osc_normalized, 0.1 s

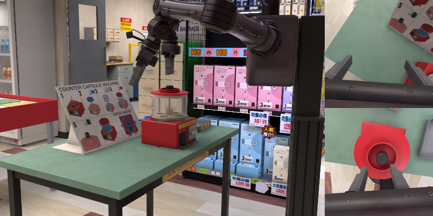R 467 33 321, 0 0 -100, -2 -100 0, 46. L 525 320 304, 41 9 -91, 20 -98 0, 110. Base. Camera 66 1577 420, 27 -95 -16, -96 -27 1

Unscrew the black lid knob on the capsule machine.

[0.002, 0.000, -0.008, -0.001, 0.000, -0.021, 0.16, 0.000, 0.000, 0.000, 0.000, 0.000, 0.000, -1.00, 0.000, 0.000, 0.000]
